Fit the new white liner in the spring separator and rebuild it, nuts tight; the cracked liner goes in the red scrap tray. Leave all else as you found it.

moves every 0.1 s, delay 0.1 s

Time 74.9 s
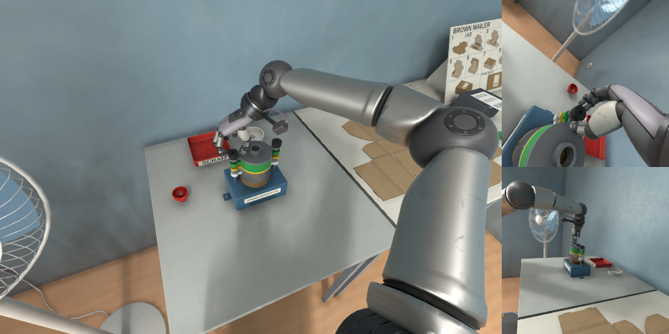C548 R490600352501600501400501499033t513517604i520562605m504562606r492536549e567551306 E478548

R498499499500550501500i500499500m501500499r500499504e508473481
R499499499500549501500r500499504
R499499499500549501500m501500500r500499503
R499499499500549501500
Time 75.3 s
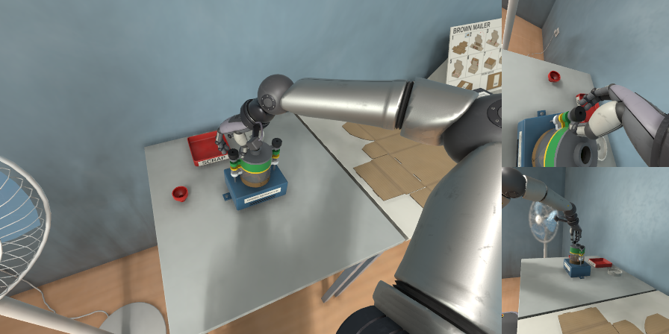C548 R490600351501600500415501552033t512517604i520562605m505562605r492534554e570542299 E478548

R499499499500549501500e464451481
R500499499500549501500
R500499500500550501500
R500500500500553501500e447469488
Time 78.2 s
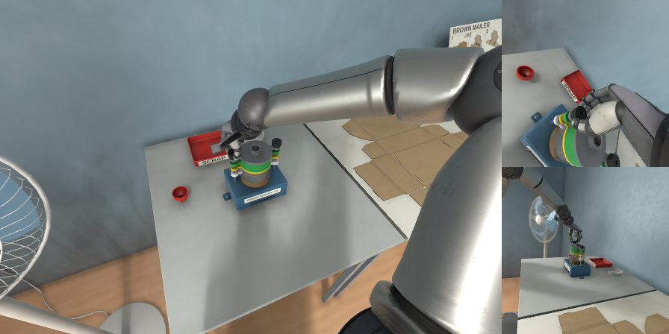C548 R490600351500600499446501584019t513523604i520555605m504555605r492534550e561528294 E478548

R499500500500448500500r500501499
R499500500500448500500
R499500500500447501500
R499500499500445501500
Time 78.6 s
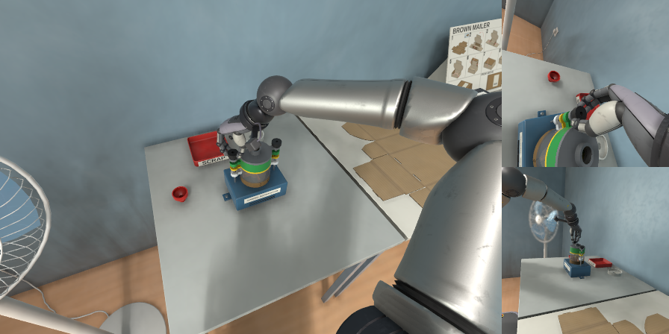C548 R490600352501600500409501542019t513523604i520555605m504554605r492534548e570544300 E478548

R499499499500440501500m501492497r499501499
R499497499500433500500
R498496499500439501500e457516524
R498496498500459501500
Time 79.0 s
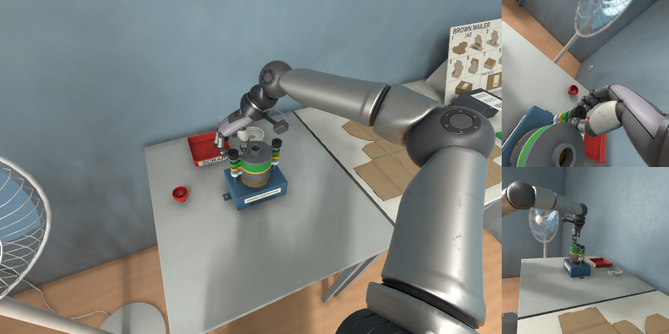C548 R490600352501600500402501479019t513524604i520556605m505555605r491535547e564552307 E478548

R498497498500479501500
R499497498
hold
hold
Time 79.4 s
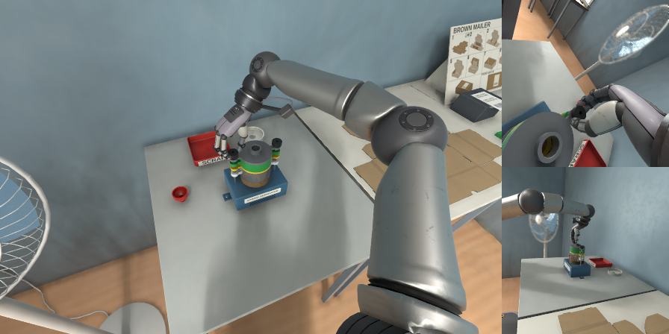C548 R490600351500600500416500446019t514523604i520556605m506555605r491536547e556554311 E478548

hold
Rt499518494i498491497r500501500
hold
hold
R499497498500504500500t500509498i499495499m500496499
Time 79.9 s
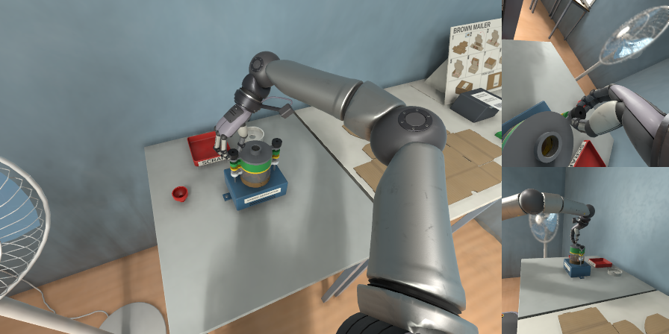C548 R490600351500600500416500445019t513523604i520555605m506555605r491536547e556554311 E478548

R499497498500510500500t501500500i501500500m500499500r500499500
R499498499500530500500t501499500i500502500m500501500
R500499499500549500500t501498500i500503500m500503500
R500499499500558500500t501497500i500504500m500504500
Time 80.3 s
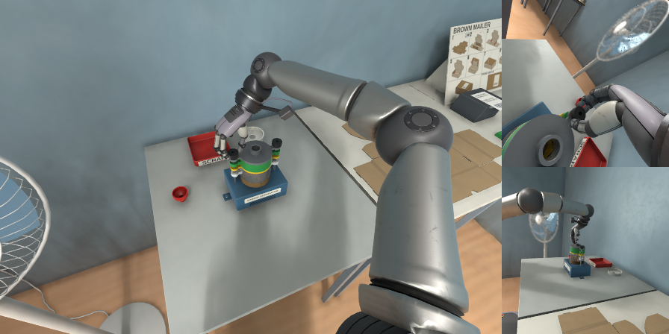C548 R490600351500600500411500455022t513521604i521556605m506556606r491536547e559553310 E478548

R500500498500557501500t500496500i500505500m500506500r500499502e533484477
R499500498500554501500r500499504
R498500498500552501500r500499504
R498499498500551501500r501499505e501466480
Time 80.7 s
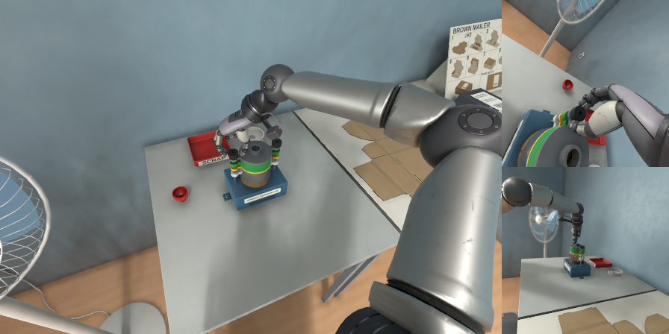C548 R490600352501600500401501516031t513518604i520562605m506561606r491535549e569548303 E478548

R498499498500550501500r501499505
R499499499500550501500
R500499500501550501500r500500502e463448479
R500499500501551501500
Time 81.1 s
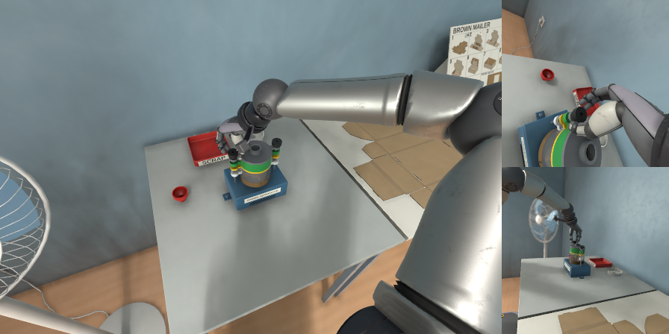C548 R490600351501600499425501566033t513517604i520562605m506562606r492533555e567535297 E478548

R500499500501552501500e449459482
R500500500500555501500
R500500500500555501500
R499499500501541500500
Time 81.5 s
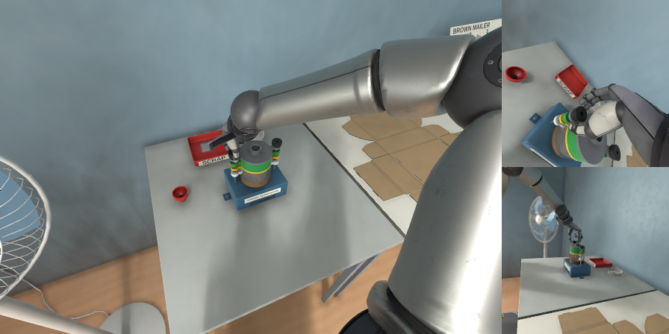C548 R490600351500600499472501596033t513517604i520562605m506562606r492534555e552521291 E478548

R499499499501524500500
hold
hold
hold
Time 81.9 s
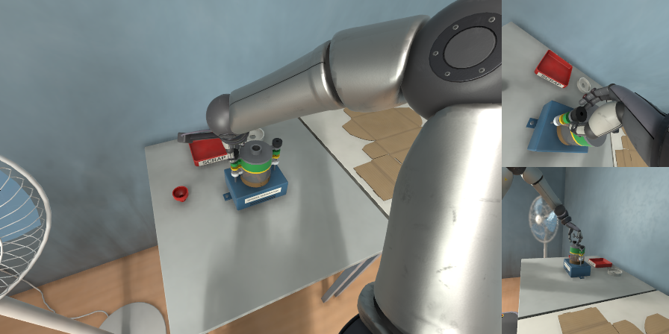C548 R490600351500600500508500600033t513517604i520562605m506562606r492534555e541517289 E478548

hold
Rt500505500i500495500m499494500
hold
Ri500495500m500494500
Rt499504500i500495500m500494500
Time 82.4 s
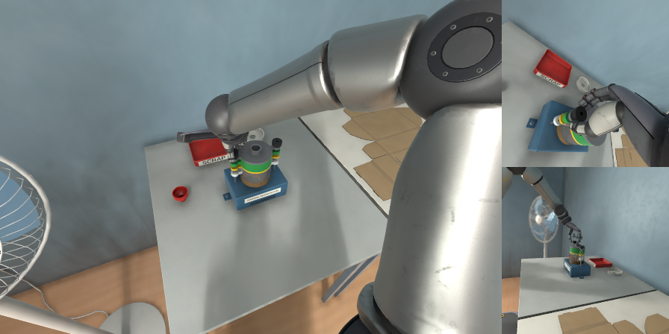C548 R490600351500600500509500600026t513520604i520559605m505558606r492534555e541517289 E478548

Rt499499500i500495500m500494500
Ri500497500m500499499
Rt501508498i499497499m500496498
Rt502517496i499495498m500493497r500500498
Rt501518495i498492497m500491496
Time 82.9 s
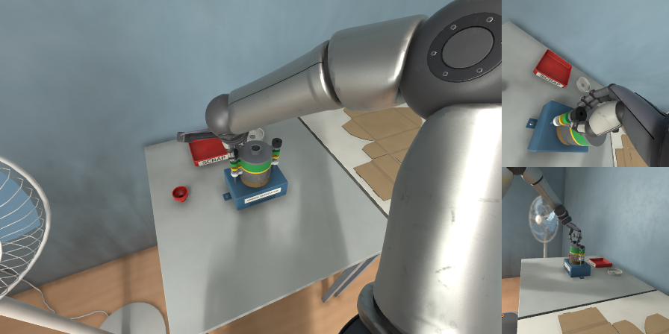C548 R490600351500600500509500600020t513522604i520555605m505555606r492534555e541517289 E478548

R499499499t501513497i499493498m500492497r500500497
R499499499500491500500e512503503
R499499499500473500500r500500498
R499499499500458500500r500500498
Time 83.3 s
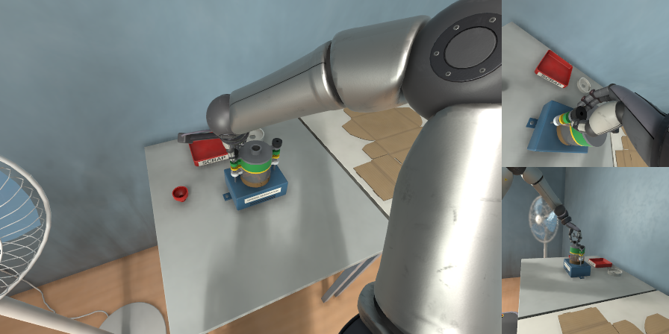C548 R490600351500600500504500600020t513522604i520555605m506555605r492534552e541518289 E478548

R499499499500450500500
R499499499501449500500r500500498e554533514
R498499499501449500500
R499499499501448500500i499494498r500500498
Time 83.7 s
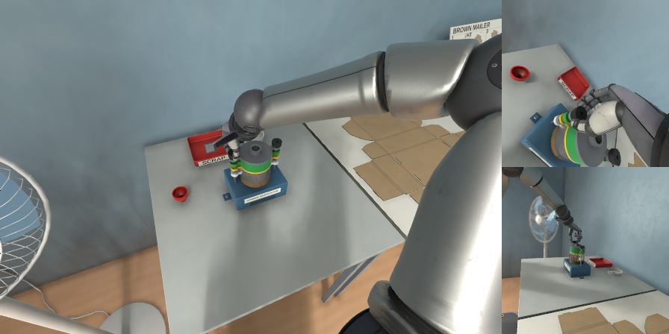C548 R490600351500600499453501588020t513522604i520555605m506555605r492534550e556523292 E478548

R499499499501448500500t501515496i499493498m499491497r500501498
R500499499501448500500t501516495m499491496
R500499499501448500500t502517495
R500499499500448500500t502518494i499493498m500491496r500501499
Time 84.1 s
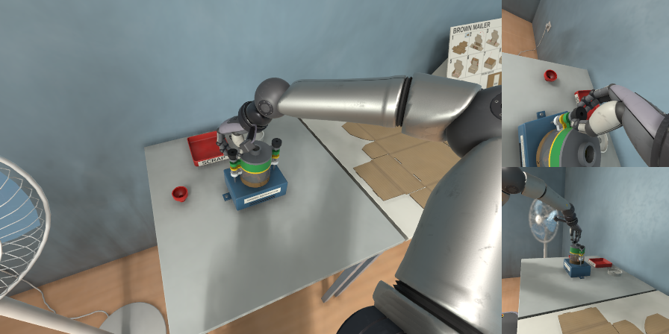C548 R490600351501600500413501549019t512522604i520554605m505554605r492535548e569539298 E478548

R500499499500447501500t502519494i498492498
R499498500500442501500
R499497500500434501500t501518494m500490496r500501499
R498496499500440501500e460517524
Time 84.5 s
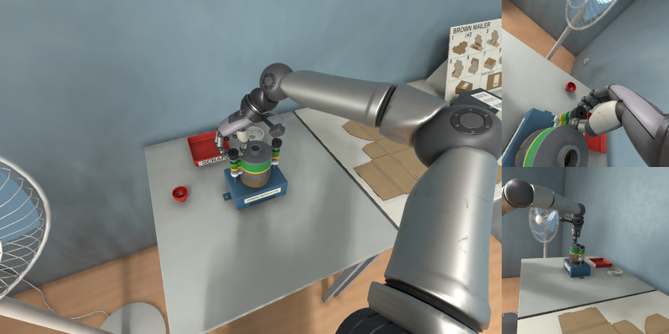C548 R490600351501600500400501491019t513523604i520555605m505554605r492535547e567550305 E478548

R498496498500459502500
hold
hold
hold
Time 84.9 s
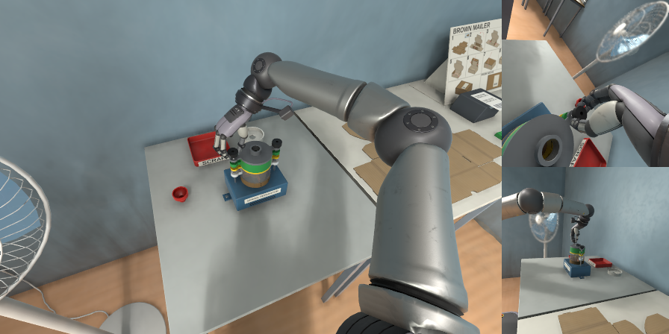C548 R490599351499600499414499449019t513523604i520555605m505554605r492536546e557554311 E478548

hold
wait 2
R500488495t500519494i499490497
R500481487500502499500
R500495471500505499500
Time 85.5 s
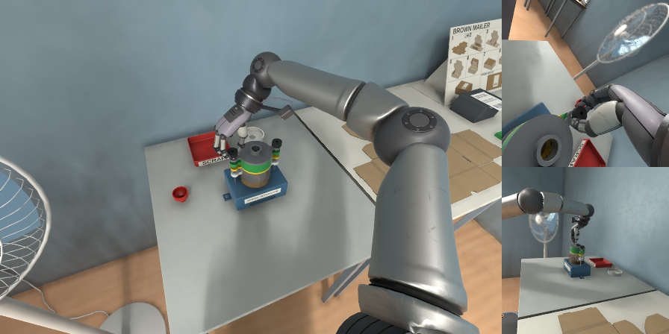C548 R490599351499600500414499449019t513523604i520555605m505554605r492536546e557554311 E478548

R500519455500508499500
R500541444500510500500
R499552440500510501500
R499556439500510501500
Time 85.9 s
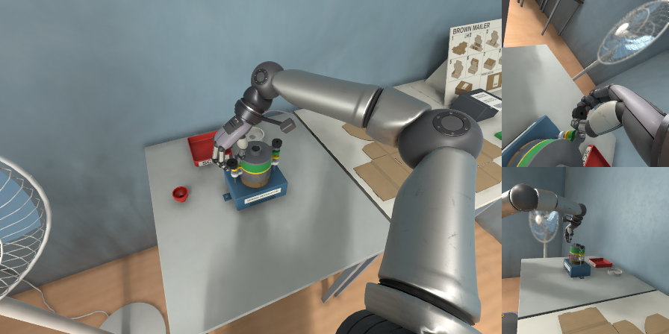C548 R490602340501600500411501455019t512523604i520554605m505554605r492536546e566553307 E478548

R499557439500510501500
R499558442500510500500e521516490
R499559448500508500500
R499556461499506501500
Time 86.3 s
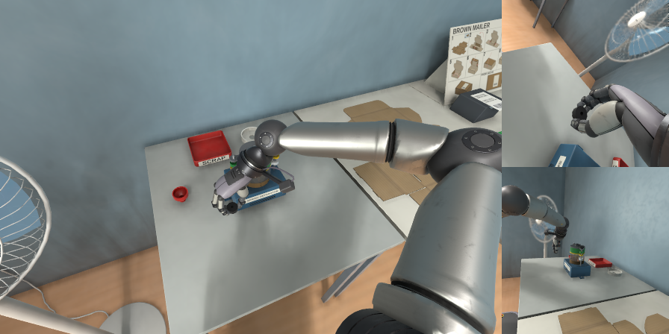C548 R490621321500600500406501466019t512523604i520554605m505554605r492536546e576558302 E478548

R499550475
R499538487500502500500
R500527493
R499514497
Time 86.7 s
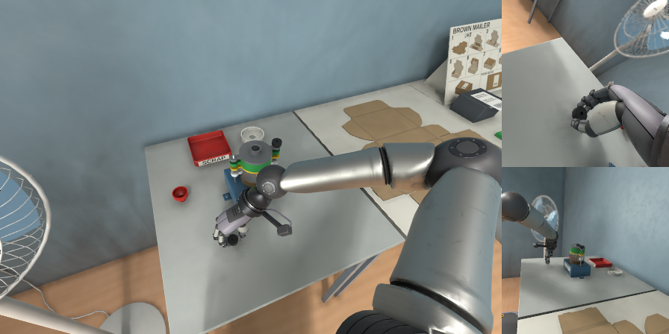C548 R490637311500600500404500471019t512523604i520554605m505554605r492536546e576562303 E478548

R500506499500500500500
hold
hold
hold
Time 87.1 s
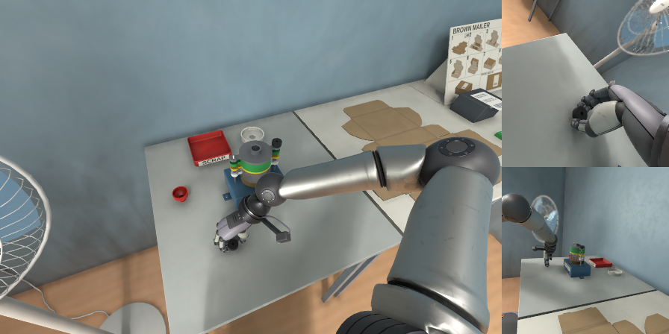C548 R490641311500600500404500471019t512523604i520554605m505554605r492536546e575562304 E478548

Rt500515496i499493498m500492497
Rt500505499i500498499m500497499
Rt500499500i500501500m500501500
Rt500498500i500502500m500502500
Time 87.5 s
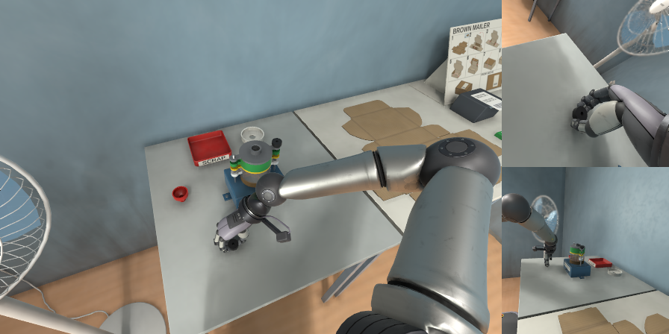C548 R490641311500600500404500471020t512522604i520555605m505555605r492536546e575562304 E478548

Rt500497500i500503500m500503500
Rt500496500i500504500m500504500
Rt500494500i500506500m500507500r500499504
Rt501494500m500505500r500497505
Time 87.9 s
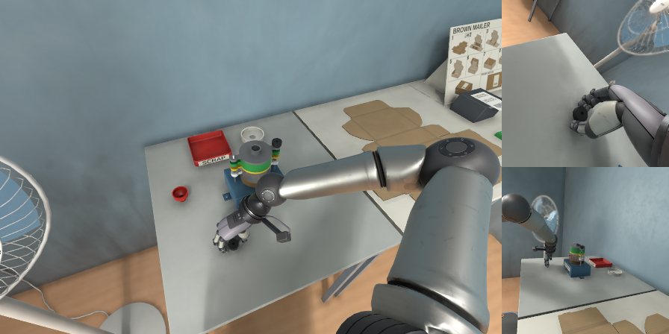C548 R490641311500600500404500471027t512519604i520559605m505558605r492536546e575562304 E478548

Rt501497500r500498506
Rt501500500m500502500r500499505
Rr500500504
hold
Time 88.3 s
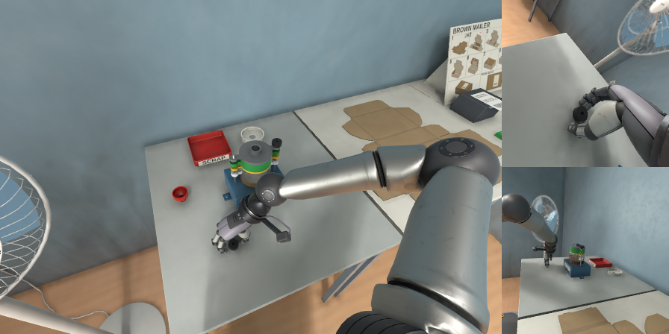C548 R490641311500600500404500471035t513515604i520563605m505563605r492534553e575562304 E478548

R499498499t500501500m501500500
R499489499m500499500
R499476499
R499459500
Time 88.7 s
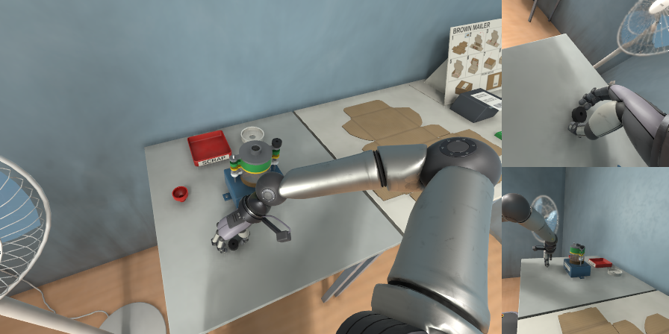C548 R490639310500600500404500471034t513516604i520563605m505563605r492534555e575562304 E478548

R499444500500501500500
R501433503500507500500e517486482
R504429508500516500500e521487478
R510439516500532500500e525491474
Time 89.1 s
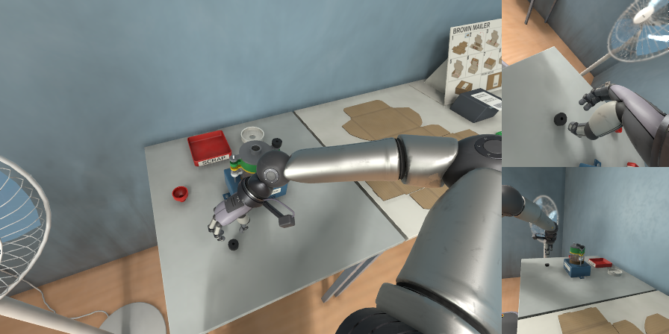C548 R490622311500600500403500475034t513516604i520563605m505562605r492534555e579558300 E478548

R514455525500548500500e524494474
R517470531500559500500e520497477
R517478534500565500500e512496484
R517482535500566501500e505491490
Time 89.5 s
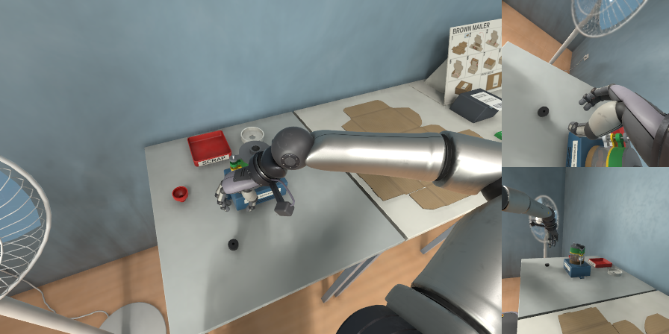C548 R495608319501600500403501525034t513516604i520563605m505562605r492534555e586555292 E478548

R518483535500567501500e496483496
R518484536501567501500e487475502
R518484536501567501500e478468507
R518484536501568500500e469464511
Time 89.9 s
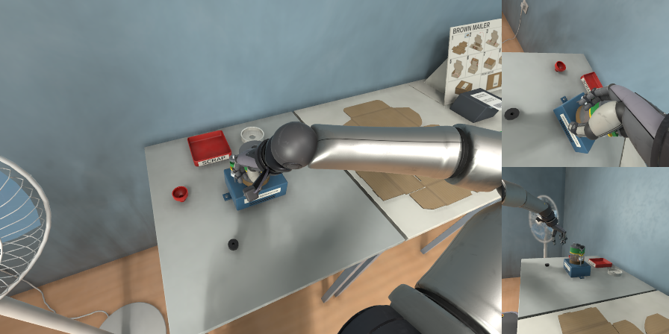C548 R501603331501600499445501584034t513516604i520563605m505562605r492534555e586551290 E478548

R518483536501568500500e460463514
R518484536501567500500
R518484536501567500500
R518484535501567500500
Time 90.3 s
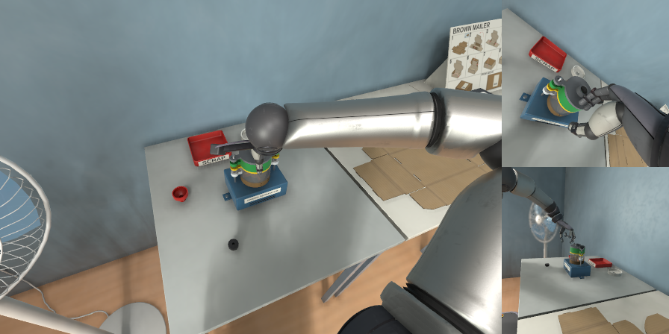C548 R507597343500600499517501599034t513516604i520563605m505562605r492534555e576539294 E478548

R518484535501567499500e448483517
R518485534501566499500e449492519
R517488533501565499500e450501521
R515501530501558500500e455509522
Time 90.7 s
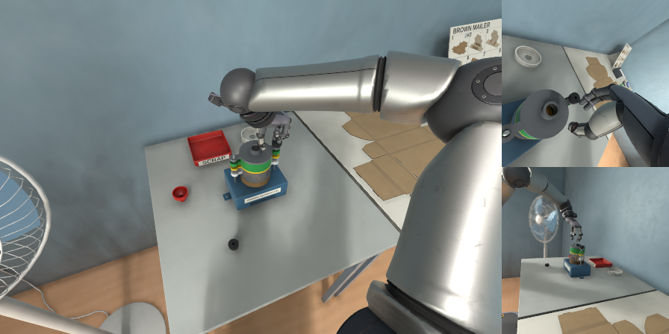C548 R514593354500600499579501561034t513516604i520563605m505562605r492534555e560533299 E478548

R513517525501549500500e462517522
R509526517500533500500e475519518
R505527509e486516513
R501519503e495510507
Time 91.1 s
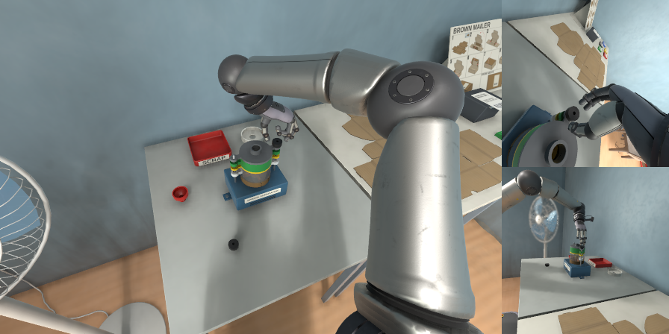C548 R518597362500600499599500514034t513516604i520563605m505562605r492534555e547537305 E478548

R500510499501502500500
hold
hold
hold
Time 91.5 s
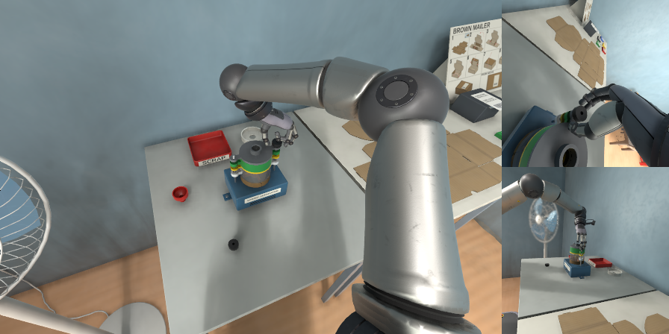C548 R518601362500600500599500510034t513516604i520563605m505562605r492534555e545539307 E478548

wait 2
Rt500505500i499495500m500495500
R500498499500500499500
Ri500495500m500495500
Rt500504500i500495500m500495500
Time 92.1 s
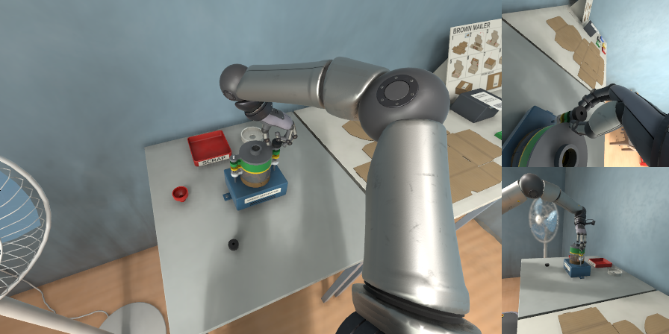C548 R518601362500600500599500510026t513520604i520558605m505558605r492534555e545539307 E478548

Rt500504500i500496500m500495500
Rt500501500i500495500m500495500
Rt500511497i499495498m500496498
Rt503532486i498485494m500486493r500500498
Rt507547469i496476488m499477486
Rt508549465i496473487m499475485r500500497
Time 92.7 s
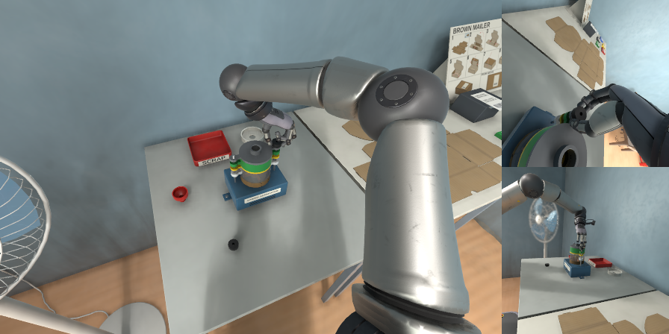C548 R518601362500600500599500510019t513523604i520555605m505554605r492534555e545539307 E478548

Rt508548465i495472487m498473484
Rr500500498
Rt509548464i495472486r500500498
Rr500500498
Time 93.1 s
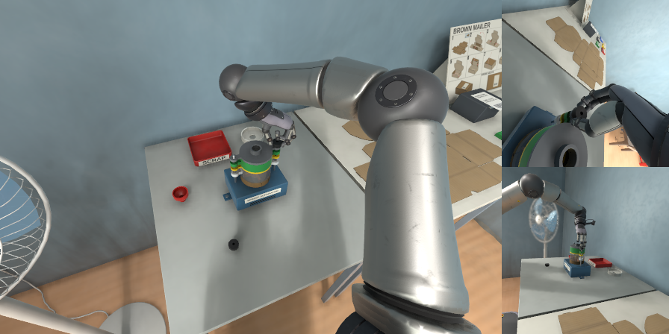C548 R518601362501600500599499510017t512524604i520554605m505554605r492534551e545539307 E478548

hold
Rr500500498
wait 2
R500499499500495500500r500501499
R500499499500490500500
R500499500500486500500
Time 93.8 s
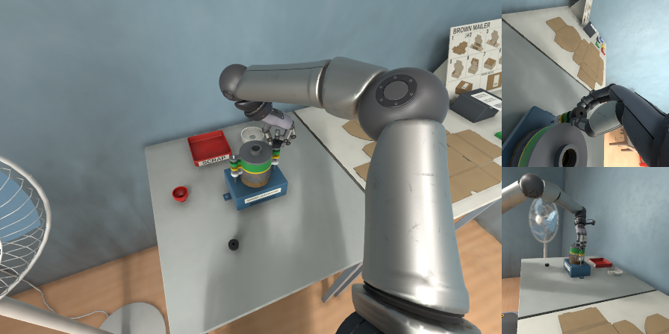C548 R518601362501600500599499511017t513524604i520554605m505554605r492534548e546539307 E478548

R499499500500486500500
R499499500500490500500r500501499
R499499500500494500500
hold
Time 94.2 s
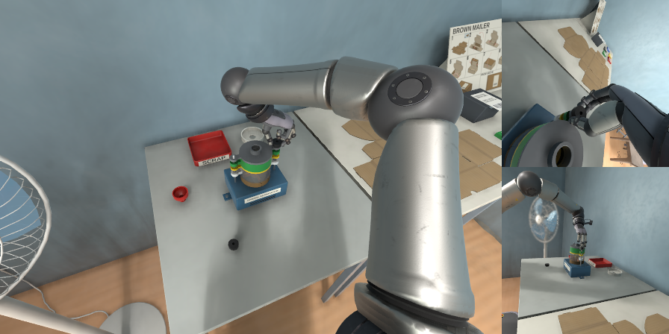C548 R518601362501600500597499525017t516524604i520554605m505552604r492535548e548538306 E478548

Ri496471485m499476485
hold
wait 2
R499499501500495500500
R499499501500491500500
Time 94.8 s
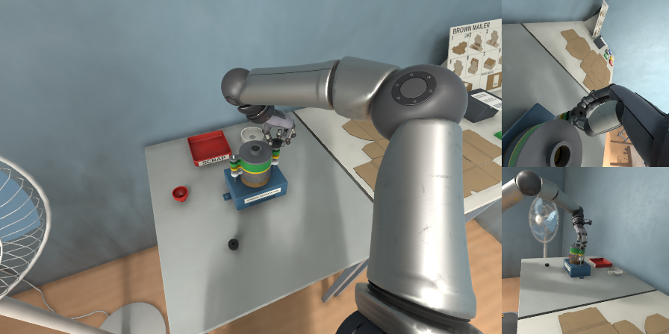C548 R518601362501600500596500528016t517524604i520554605m504552604r492536547e548537306 E478548

R499499501500491500500
Rt503548464
hold
hold
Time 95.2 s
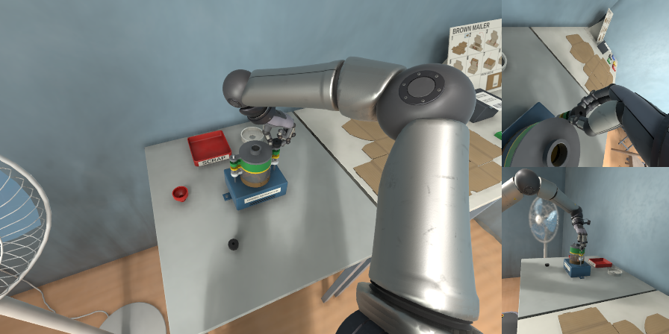C548 R518601363501600500594500535016t518524604i519554605m504551604r492536547e550537305 E478548

hold
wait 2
R498499501500495500500
R498499501500491500500t501548464i496471485m500477486e508501499
R498499501500491500500
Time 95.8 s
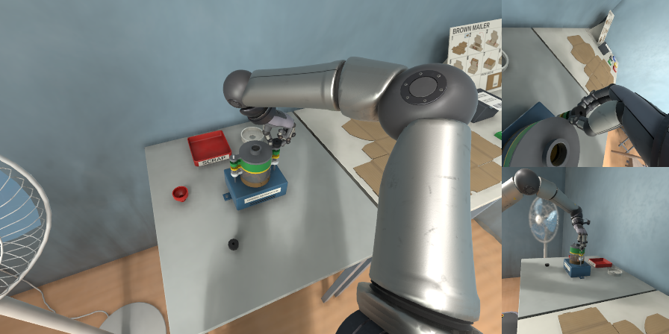C548 R518601362501600499593500538016t518524604i519554605m504551604r492536547e550537305 E478548

hold
hold
hold
Rt499548465
hold
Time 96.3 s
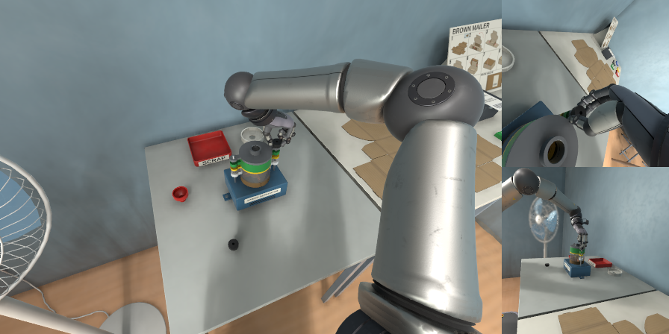C548 R518602362501600499590500543016t518524604i520554605m503551604r492536547e552537305 E478548

hold
R498499502501494500500
R498499502501490500500
R498499501500490501500
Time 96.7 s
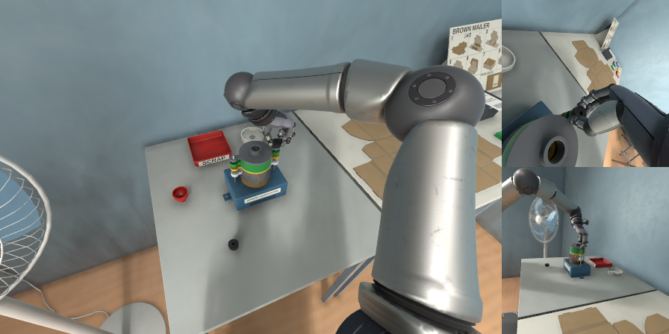C548 R518602363501600500589499545016t517524604i520554605m503551604r492536547e552537305 E478548

R498499501500493500500
hold
hold
hold
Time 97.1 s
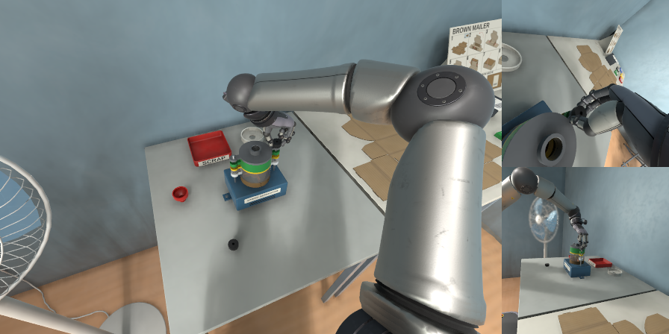C548 R518602363501600500586499551016t517524604i520554605m503552605r492536547e553537304 E478548

hold
hold
R498499501500496501500
R498499501500494501500
R498499501500494501500t500548465i495472485m500476485
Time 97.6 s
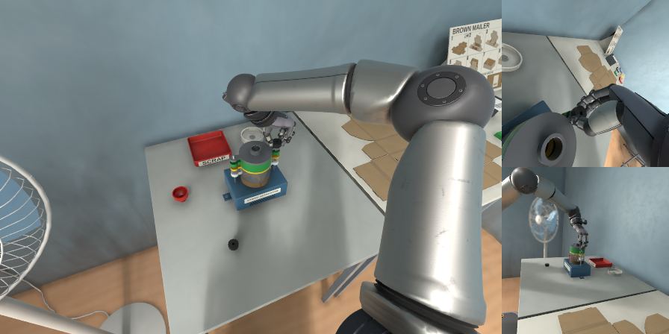C548 R518602363501600500586499551016t516524604i521554605m503552605r492536547e554537304 E478548

hold
hold
hold
Rt505548466i495473486
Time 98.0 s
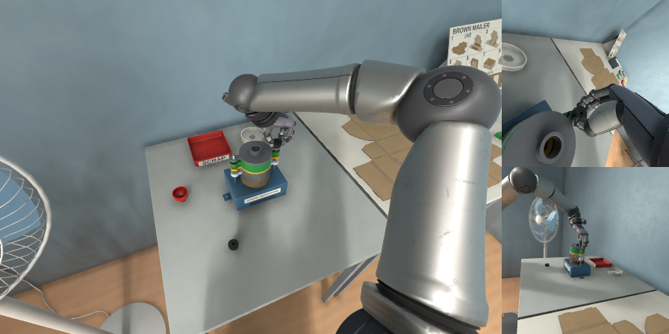C548 R518602363500600500583500555016t507525603i521552605m505555605r492536547e555537304 E478548

Rt512546469i495477488m498471483
hold
R501497495t523542473i496482490
R501497495499500500500
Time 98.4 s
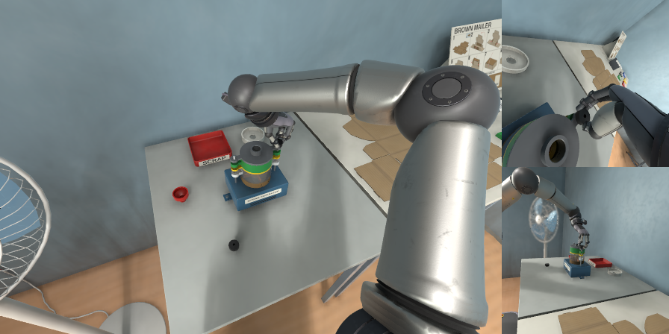C548 R518602363500600501583499556009t493529599i520546603m507556605r492536547e555537303 E478548

Rt525542472m496470482
Rt526542471m496470481
Rt527543470i496482489
Rt515526490i497490495m497483492
